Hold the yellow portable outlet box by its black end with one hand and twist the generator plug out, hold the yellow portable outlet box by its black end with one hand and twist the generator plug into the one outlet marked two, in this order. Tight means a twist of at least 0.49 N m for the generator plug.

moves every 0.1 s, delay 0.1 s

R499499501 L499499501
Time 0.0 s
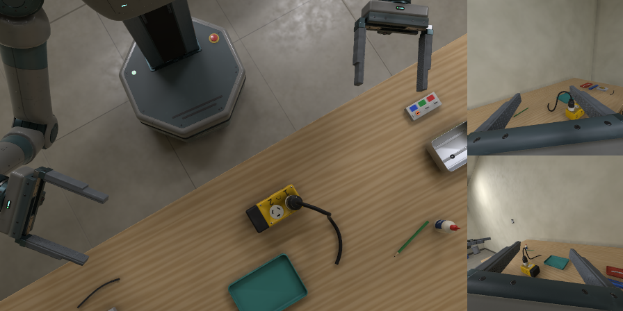C583 R432678233593507463463533413128e360746298 L583686307492507401401492507128e570735437

R503502500499499501500 L497501498501501500500
R509506499499496502496 L495504494502502499490
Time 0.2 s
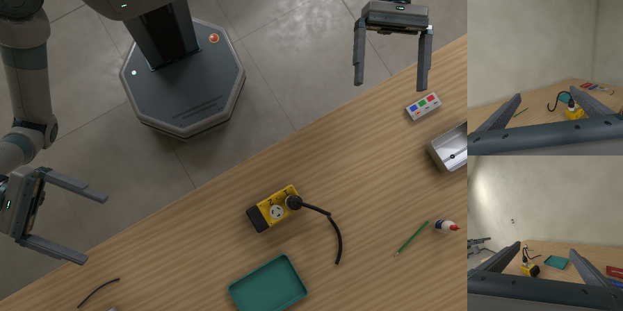C583 R432678233593507463463532413128e360746298 L583686307492507401401492507128e570735437

R523516497497492505500 L489510485504504498500
R538528494495487508496 L483518475506507496490
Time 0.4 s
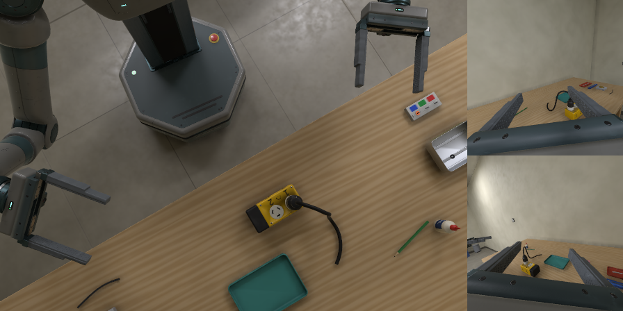C583 R435679233594509466465531411124e360746297 L582687305490509401401493509118e572734436

R551539492493482511500 L476525466508510495500
R560546491492478513496e527492477 L471530460510512494491
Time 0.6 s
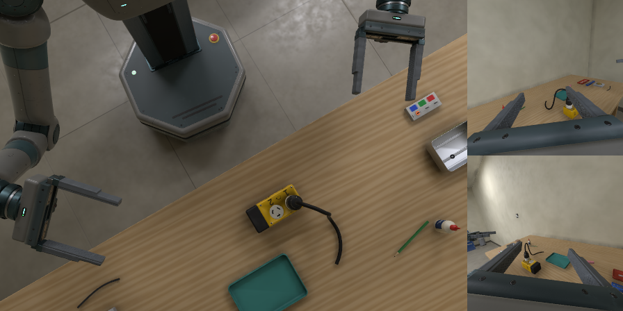C583 R443685231596513474472526408120e363745295 L578691300486513402401495514108e575732433

R565551491491476514500 L469533457511513494500
R567553492491475514497 L468535457512514494491
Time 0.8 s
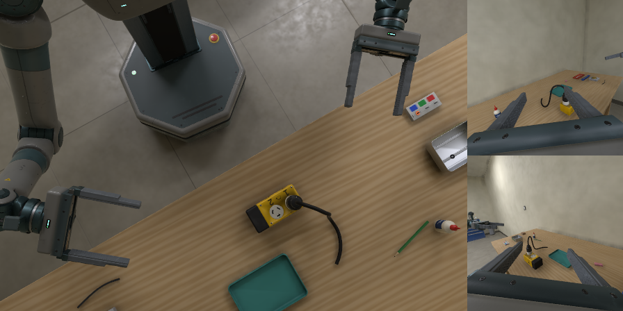C583 R453693229597519487483519403116e368744291 L573696293479520404402497520099e579730427

R567555493491475515500 L468536457512514494500
R566556494490475515496e541478466 L468536458512514493491
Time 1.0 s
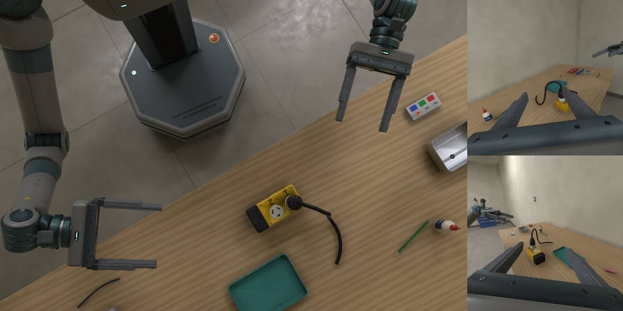C583 R465702228596526500496514401113e374741286 L569702285473527408404498528090e582728420

R565557495490475516500e546476466 L468537458512514493500
R564558496490475516500e550473467 L468537458512514493497
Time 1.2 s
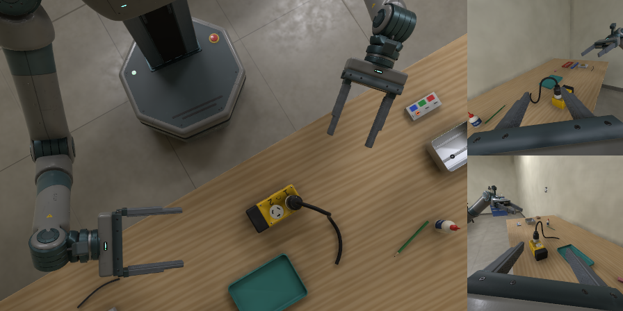C583 R476712227593534512509508401109e381738280 L564708278467534412406500535081e584727411

R562559498490476516500e553471469 L469539459512514494500
R560559501490476515500e556468472 L469539461512514494500
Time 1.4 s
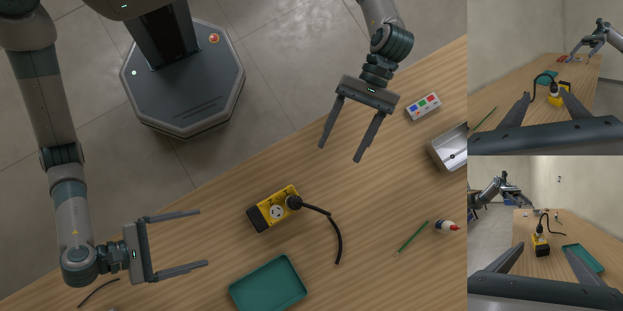C583 R486721226587543522523504403109e389733275 L559715271461541417409500543078e585727402

R554557505491478514500e555470477 L471538465511513494500
R546551508492480513500 L474534470510511494500
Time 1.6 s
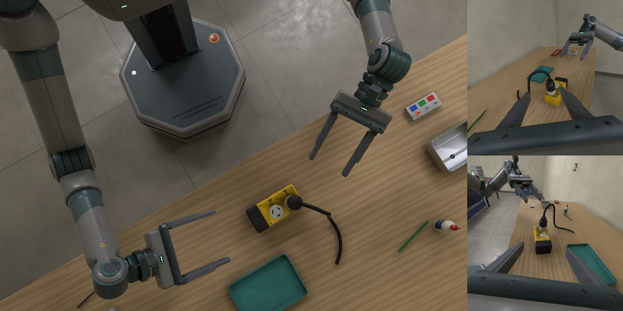C583 R496731226580551532536502407109e398728271 L554722265456547423413500550078e584727393

R534542509493484511500 L479527477508509495500
R523529508494489508500 L485519485505506496500
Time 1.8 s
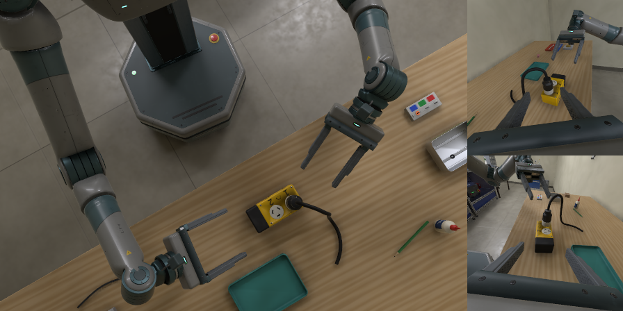C583 R503739228573557538545501411109e405724269 L551727260454552429416500554078e583727386

R513518506496494505500 L490511492503504498500
hold
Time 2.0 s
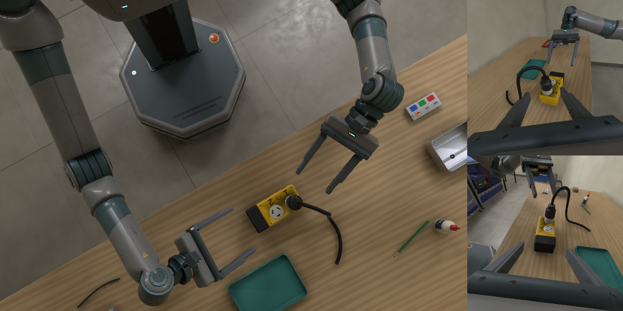C583 R506743229569561540549500413109e409723268 L549729258453555431418500557078e582727383

R501502502499499501500 L497501499
hold
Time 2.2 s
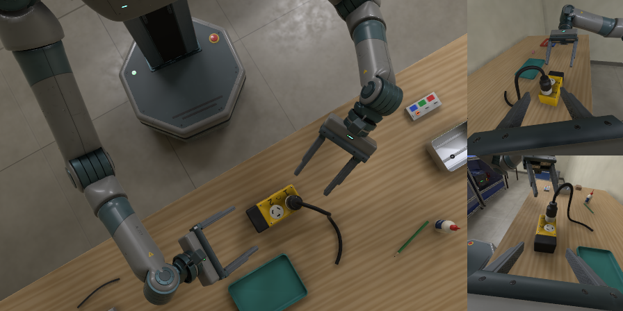C583 R506744229568561540550500413109e409722268 L548730258452555432418500557078e582727382

hold
hold
hold
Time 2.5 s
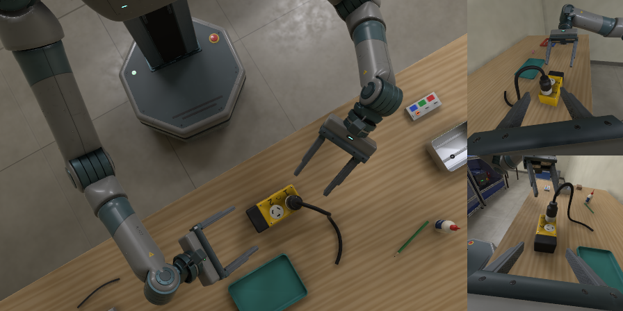C583 R506744229568562540550500414109e409722268 L548730258452555432418500557078e582727382

hold
L498498501
R498498501
L498498501
L499498501
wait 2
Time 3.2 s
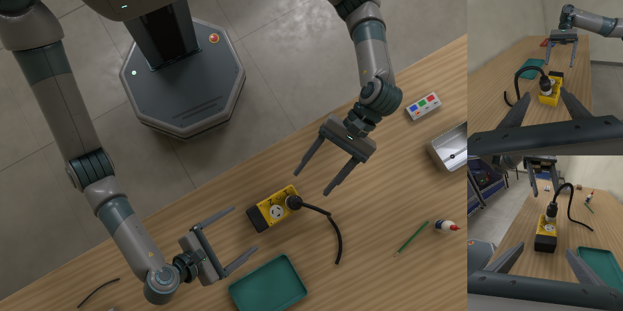C583 R506744229568562540550500414109e409722268 L548730258452555432418500557078e582727382

hold
R504503504500500500495 L494503495500500500496
R509507507500500500486 L489507488500500500487
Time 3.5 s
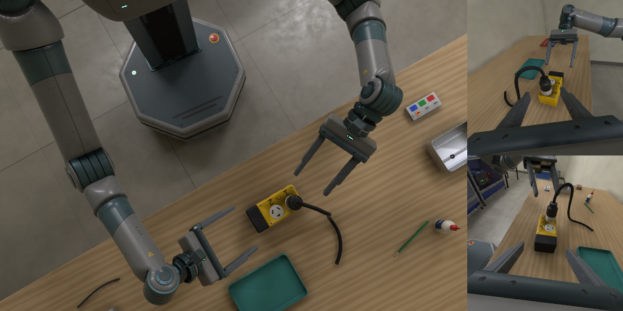C583 R506744229568562540550500413105e409722268 L548730258452555432418500557074e582727382

R517514511 L481514479
R522519514500500500493 L477518472500500499493
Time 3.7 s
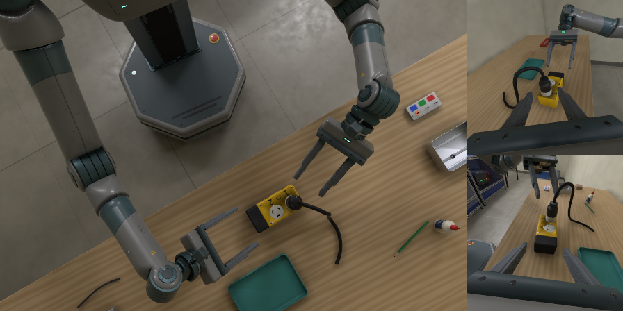C583 R508746231568562540550500414095e410723269 L546732255452555432418500557065e580728379

R524521515 L474521469
R524521515 L476521469
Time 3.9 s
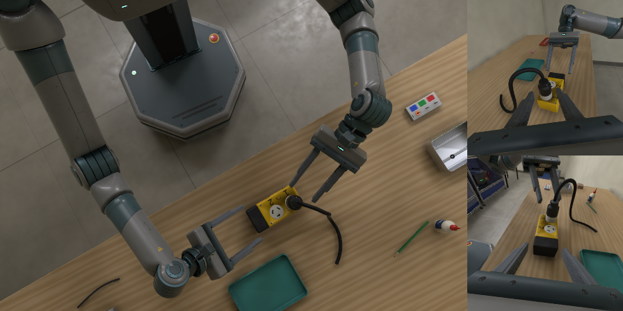C583 R513749233568562540550500414088e413724271 L542735250452555432418500558058e577730374

R520518513 L479519474e478511475
R517515512 L483516479
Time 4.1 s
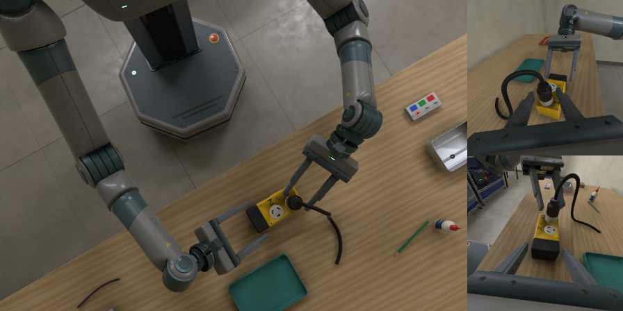C583 R516753235568562540550501414088e415725272 L538739245452555432418500558058e574732370

R511510509 L487512485
R507506505 L492508490500499500500
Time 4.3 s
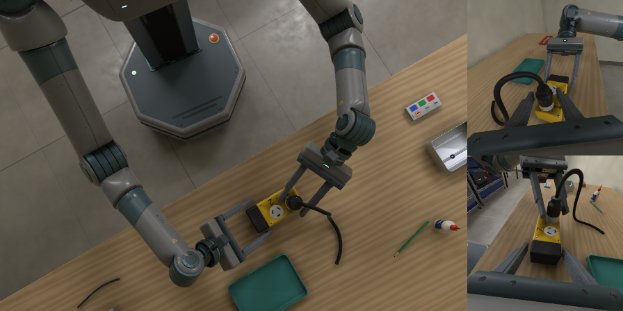C583 R519755237568562540550501414088e417726273 L536742242452555432418500558058e571733368

R503503503 L495503495
hold
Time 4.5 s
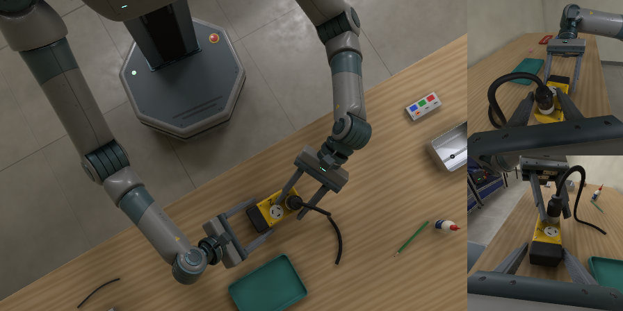C583 R520756237568562540550500414088e417726273 L535743240452555432418500557058e570733367

hold
R500499501500499500460 L499499501500500500460
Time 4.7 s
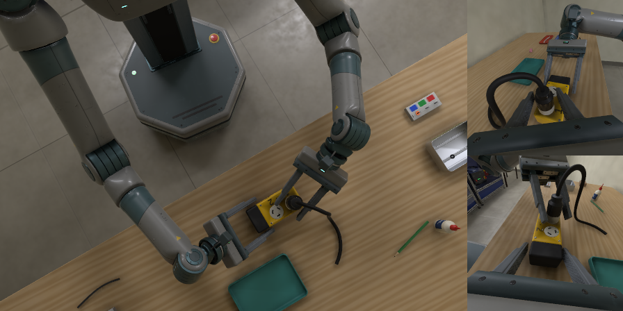C583 R520756238568562540550500414088e417726273 L535743240453555432418500557058e570734367

R500498501500499500460e506498501 L499499501500500500460
R499498501500500500460 L499499500500500500460
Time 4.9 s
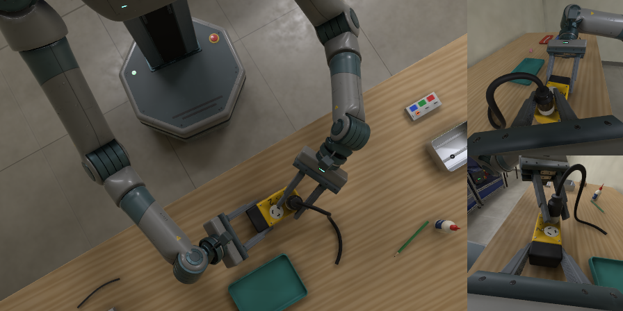C583 R520756238568562540551500414070e418726273 L535743240453555431418500557039e570734367

R499498501500500500490 L499499501500501500490
R499498501500500500490 L498499501500501500490
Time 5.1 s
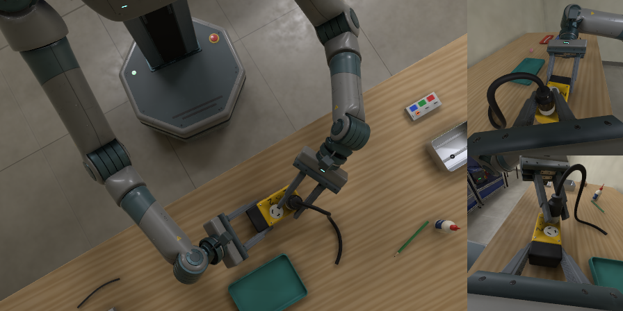C583 R520756238568562540551500414070e418727274 L535743240453555432418500557039e570734367

R499498501500500500490 L498499501500500500490
hold
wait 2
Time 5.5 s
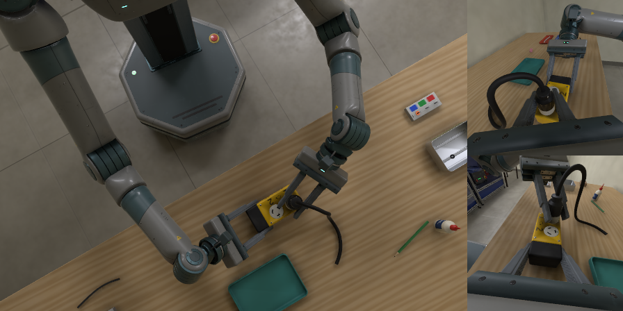C583 R520756238568562540551500414070e418727274 L535743240453555431418500557039e570734367

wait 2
R500501501 L499499500500497500500
R499505501499500501500 L500499499500493500500
R499507500 L502499499500487500500
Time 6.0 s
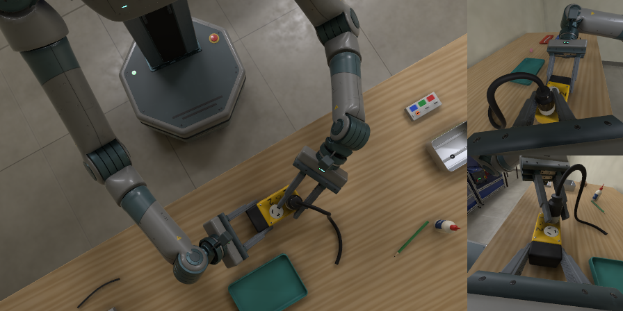C583 R520756238568562540551500414070e418726274 L535743240453555431417500556039e570734367

R499509500499501502500 L503499498500482500500
L504499497500480500500
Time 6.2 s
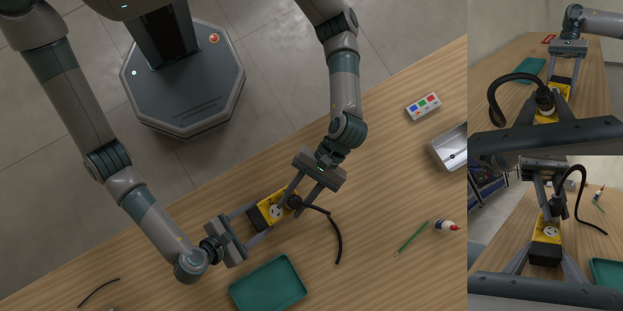C583 R520756238567562541552500414070e419726273 L535743240458556428414500551039e569735368

R499510500 L504499497500479500500
L504499497500479500500
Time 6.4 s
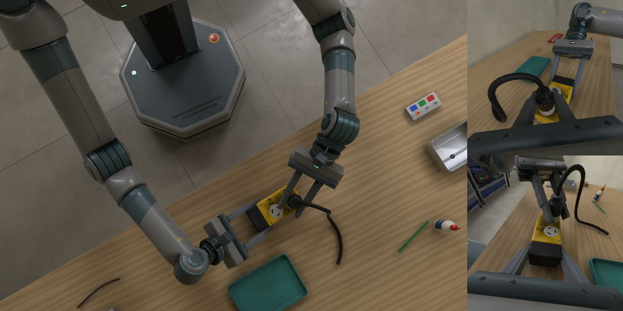C583 R520756238567562541552500415070e419726273 L536743240466556424409500541039e567738369

L504499498499479500500
L504499498499482500500
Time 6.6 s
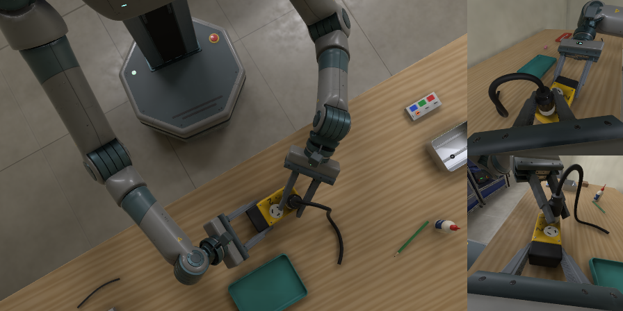C583 R520756238567562541552500415070e419726273 L537743240474556421405500531039e564740369

L503499499499486501500
hold
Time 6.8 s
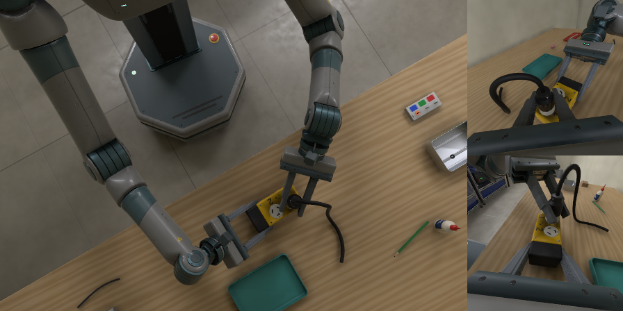C583 R520756238567562541552500415070e419725273 L537743239482556419402500522039e561743369

hold
L500499499500497500500
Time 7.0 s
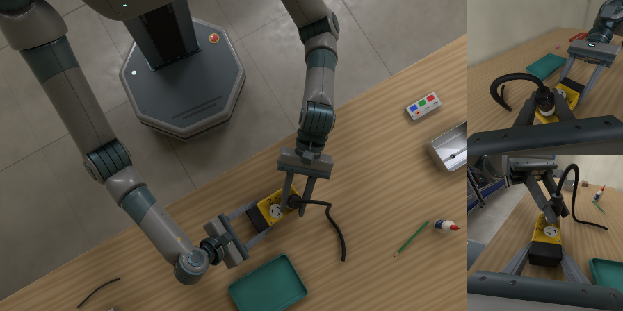C583 R520756238567562541552500415070e419725273 L538743239485555418402500518039e560743369

hold
hold
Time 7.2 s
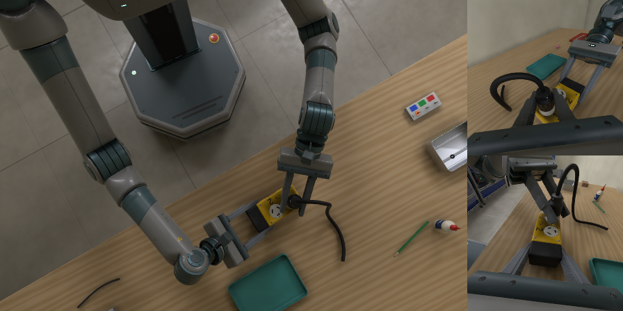C583 R520756238567562541552500415070e419725273 L538743239485555418402500518039e560743369

hold
L499499500500500500500
L499498500500503500500
L498496500500504500500
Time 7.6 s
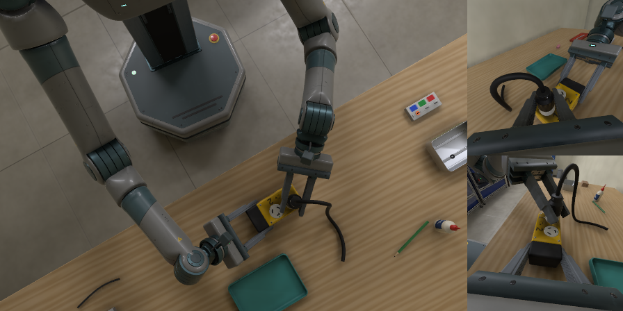C583 R520756238567562541552500415070e419726273 L538743239485555418402500518039e560743369

L498493500500504500500
L499491500
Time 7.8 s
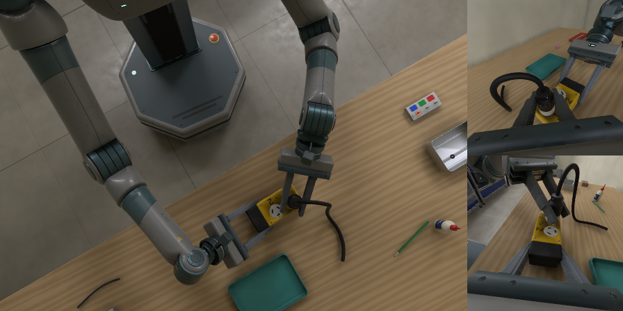C583 R520756238567562541552500414070e419726273 L537743239483556419402500520039e561742369

L499489500
L499487501
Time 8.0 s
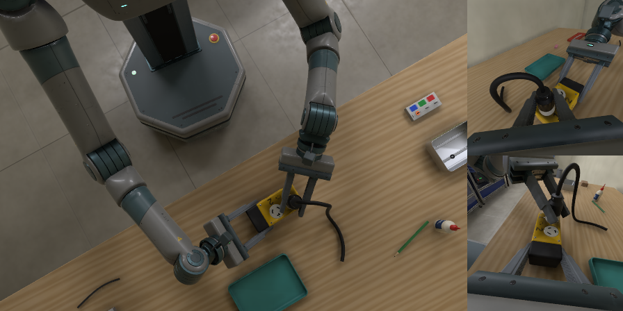C583 R520756237568562541551500414070e418726273 L537742239482556419402500522039e561742369

L499486501
R499510501 L499486501
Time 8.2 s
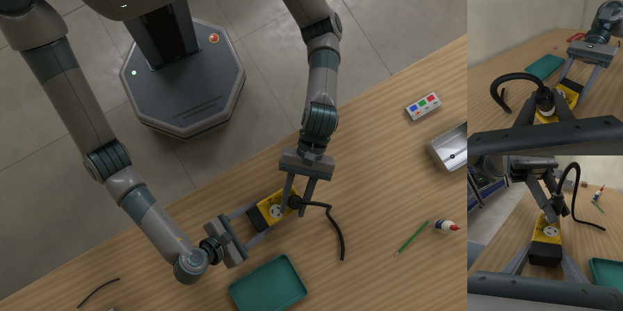C583 R520756237568561541551500414070e418726274 L537741239482556419402500522039e562742368

L500485501
L500488501
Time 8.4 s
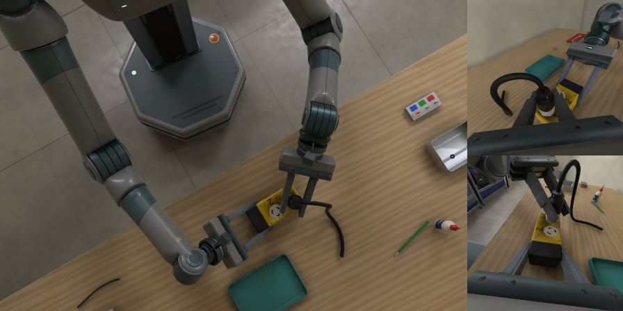C583 R520756237567562540551500414070e419726273 L537739239482555419402501522039e562741368

L500492500
L500493500
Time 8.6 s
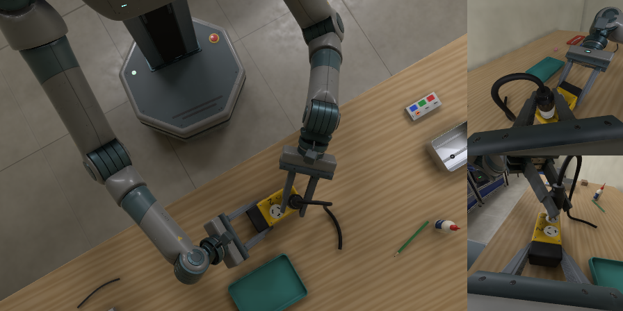C583 R520756237567563540551500414070e419726273 L537737239482555419402500522039e563740367

hold
hold
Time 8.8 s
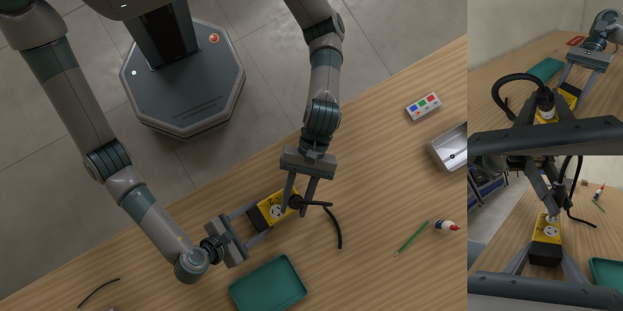C583 R520756237567563540551500414070e419726273 L537736239482556419402500522039e563740367

hold
hold
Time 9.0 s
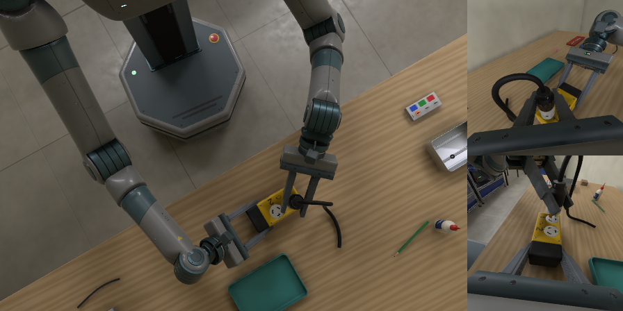C583 R520756237567563540551500414070e419726273 L537736239482555419402500522039e563740367

hold
hold
L500500500
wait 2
L495499496
L488498492
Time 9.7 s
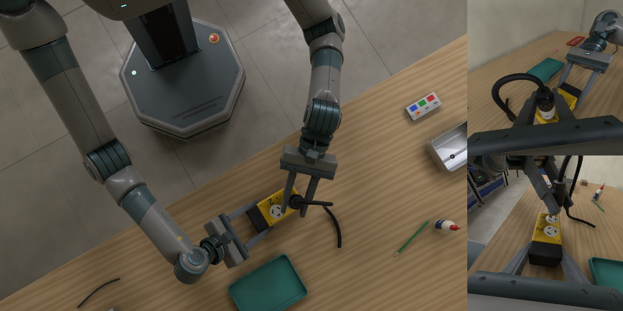C583 R520756237567563540551500414070e419726273 L537736239482555419402500522039e563740367

L479498487
L473499484
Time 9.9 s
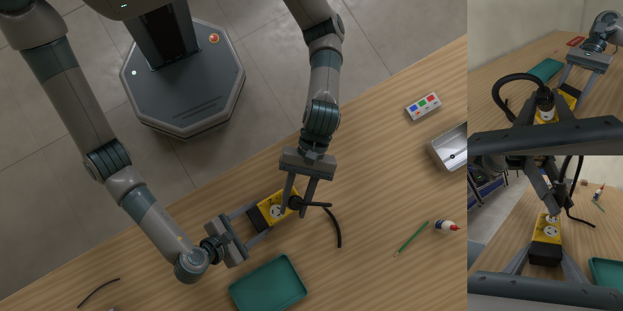C583 R520756237567563540551500414070e419726273 L535736238482555419402500522039e561740364

L474502485
L480503488
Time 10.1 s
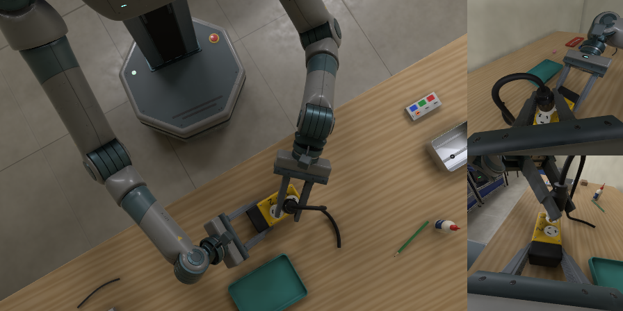C583 R520756237567563540551500414070e419726273 L531736235482556419402500522039e558741361

L488505493
L495506497
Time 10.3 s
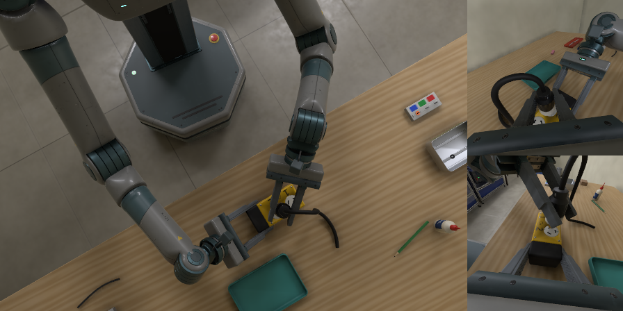C583 R520756237567563540551500414070e419726273 L528737233482556419402500522039e556741359

L498508500
L499508500
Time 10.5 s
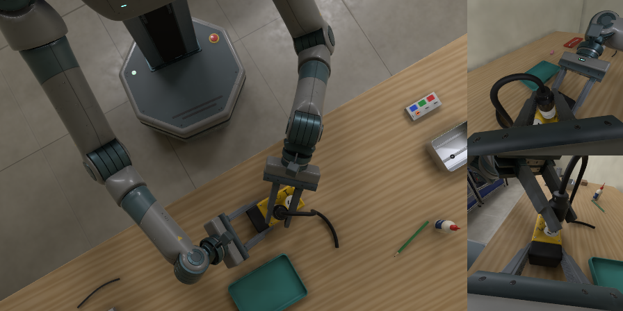C583 R520756237567563540551500414070e419726273 L527738233482556419402500522039e556742360

hold
L500503501
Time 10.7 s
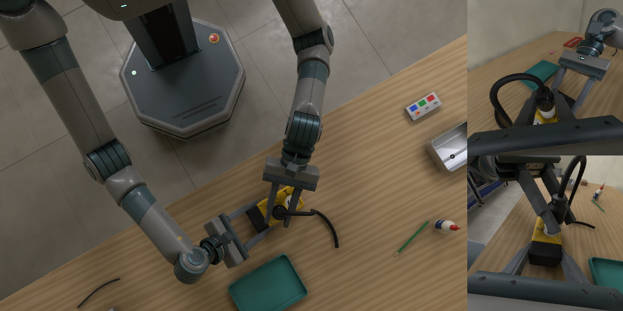C583 R520756237567563540551500414070e419726273 L527739233482555419402500522039e555742360

hold
hold
